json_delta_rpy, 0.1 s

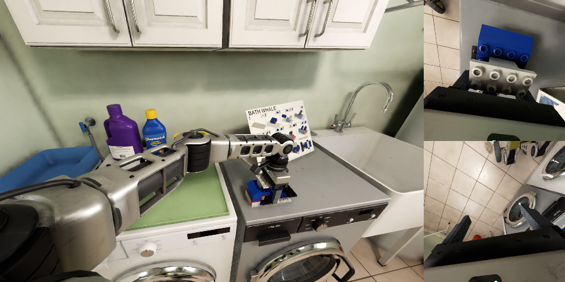R 279 -292 1087, 0 0 -100, 0 100 0, 110. L 583 127 883, 0 0 -100, 70 71 0, 74. Base. Head 36 29. Camera 114 54 1333, 71 52 -48, 59 -81 0

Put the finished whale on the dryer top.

{"left": {"position": {"x": 0.0, "y": 0.1, "z": 14.0}}}
